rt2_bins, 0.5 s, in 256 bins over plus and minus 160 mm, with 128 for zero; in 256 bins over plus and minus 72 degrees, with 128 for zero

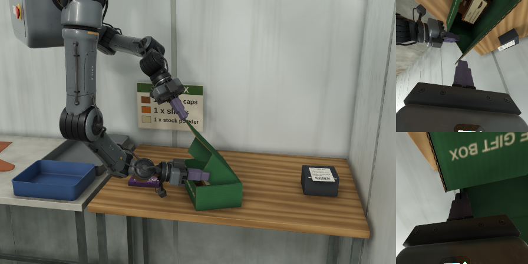R 415 -224 123, 94 -31 -16, 32 95 4, 2. L 387 -119 308, 27 -58 -77, 96 9 27, 0. Base. Camera -300 -1474 766, 46 83 -32, 88 -48 1

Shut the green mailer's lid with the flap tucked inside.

0 128 128 128 128 128 128 252 158 103 118 130 128 95 255 128 128 128
